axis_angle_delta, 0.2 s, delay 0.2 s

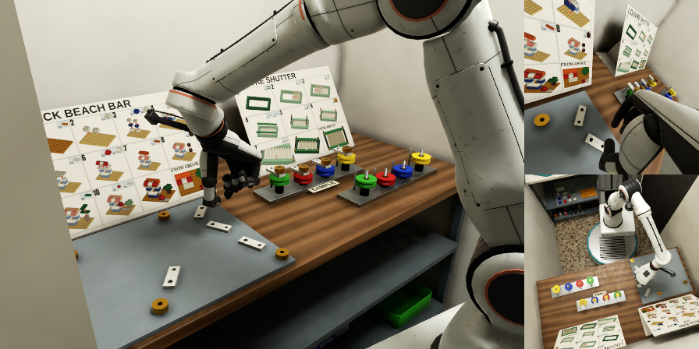R 613 184 893, -6 9 -99, 58 -81 -10, 14, tips 24 41 154, 25 92 156, 9 62 105, -14 57 94, -31 55 85. Base. Camera -155 471 1330, 81 -41 -41, -45 -89 -1

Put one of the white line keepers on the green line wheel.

position: 0.0 1.3 -4.6; rotation: 0.76 0.14 -0.63 1.2; gripper: 1.4; thumb: 0.0 0.0 0.0; index: 0.0 -0.1 0.0; middle: 0.0 0.0 0.1; ring: 0.0 0.0 0.0; little: 0.1 0.0 0.0
base: 0.0 0.0 0.0
